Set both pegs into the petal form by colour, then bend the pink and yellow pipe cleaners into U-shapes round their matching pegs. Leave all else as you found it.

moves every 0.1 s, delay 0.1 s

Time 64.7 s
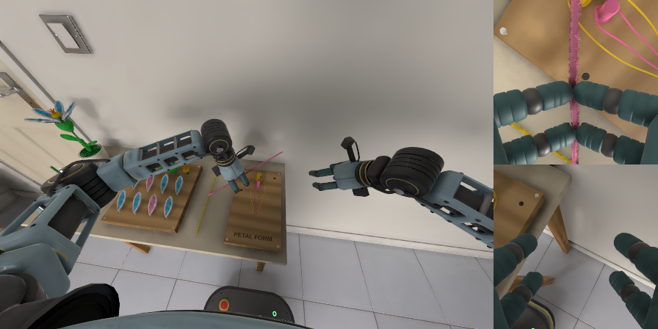C548 R562603329479579558594500534060t519462631i519538631m481538631r481463631e626571242 L495622337518598509543501410000t519506609i519490609m481492609r481508609e415579302 E507548

L517502512499526502500
L516502511499525502500
L514502511499524502500
L512501508500519502500
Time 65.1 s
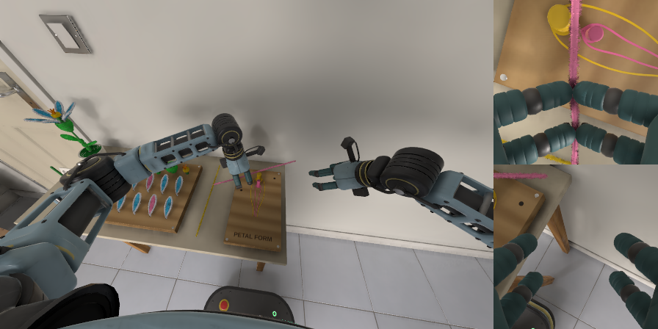C548 R562603329479579558594500534060t519462631i519538631m481538631r481463631e626571242 L500623341517599503517500401000t519506609i519490609m481492609r481508609e422577306 E507548

L508501506500514501500
L505500503500508501500
L501500501500504500500
hold
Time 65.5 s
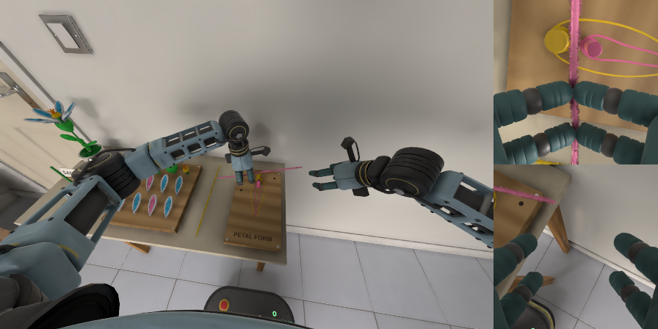C548 R562603329479579558594500534060t519462631i519538631m481538631r481463631e626571242 L502623343516599500504499400000t519506609i519490609m481492609r481508609e426577307 E507548

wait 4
R499500499 L499499500
R498500499
hold
hold
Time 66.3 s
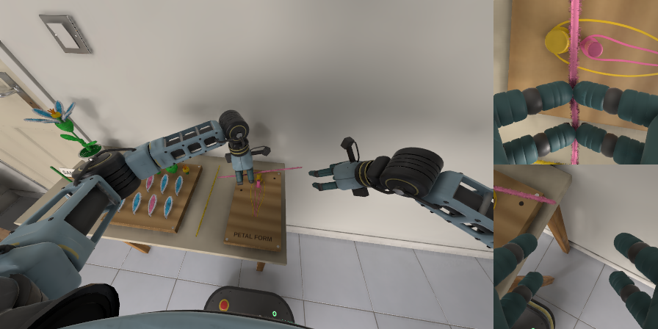C548 R562604329479579558594500534060t519462631i519538631m481538631r481463631e626571243 L502623343516599500504500400000t519506609i519490609m481492609r481508609e426577307 E507548

L499500499
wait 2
L499503499500500502500
L499507498501501505500
L499512498501501508500
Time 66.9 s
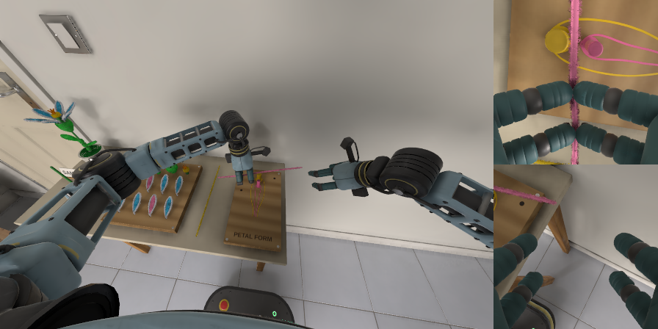C548 R562604329479579558594500534060t519462631i519538631m481538631r481463631e626571243 L502624343514599500504500400000t519506609i519490609m481492609r481508609e427577307 E507548

L499516498500501510500
L498520499500500510500
L499523498500500509500
L498522498500500507500
